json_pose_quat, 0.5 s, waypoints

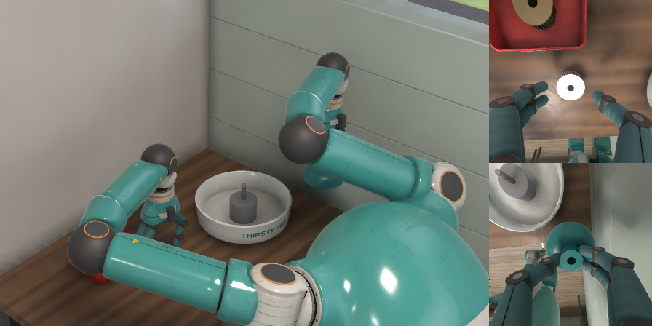R 389 -249 187, 0 -1 -100, 6 -100 1, 23, tips 0 -20 145, 12 20 146, -12 19 146. L 497 158 71, 1 0 -100, 0 -100 0, 67, tips 0 43 145, 12 -42 146, -12 -42 146. Camera -625 1011 1228, 60 -58 -55, -69 -72 2
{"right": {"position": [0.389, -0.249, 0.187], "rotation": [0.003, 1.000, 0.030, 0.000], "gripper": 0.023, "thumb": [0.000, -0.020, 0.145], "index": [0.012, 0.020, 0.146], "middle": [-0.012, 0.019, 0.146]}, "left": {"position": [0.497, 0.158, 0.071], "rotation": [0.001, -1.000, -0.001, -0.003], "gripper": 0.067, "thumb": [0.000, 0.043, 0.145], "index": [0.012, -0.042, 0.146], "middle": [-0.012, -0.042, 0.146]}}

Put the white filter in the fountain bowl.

{"right": {"position": [0.390, -0.248, 0.187], "rotation": [0.003, 1.000, 0.031, -0.001], "gripper": 0.008, "thumb": [0.000, 0.002, 0.137], "index": [0.012, 0.001, 0.138], "middle": [-0.012, 0.002, 0.139]}, "left": {"position": [0.494, 0.158, 0.026], "rotation": [0.000, -1.000, -0.001, 0.000], "gripper": 0.066, "thumb": [0.000, 0.042, 0.145], "index": [0.012, -0.041, 0.146], "middle": [-0.012, -0.041, 0.146]}}
